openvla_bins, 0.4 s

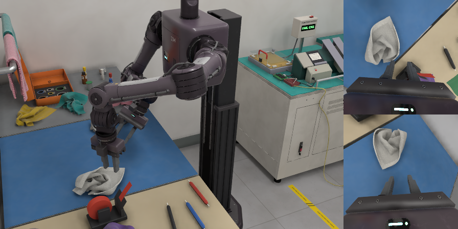R -203 93 1536, -52 84 13, -84 -53 8, 37. L -213 183 1336, 3 84 54, 88 24 -42, 34. Base. Camera 1744, -1 -86 -50

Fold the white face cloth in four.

140 155 100 131 103 127 87 110 139 127 123 179 158 72 128 128 128
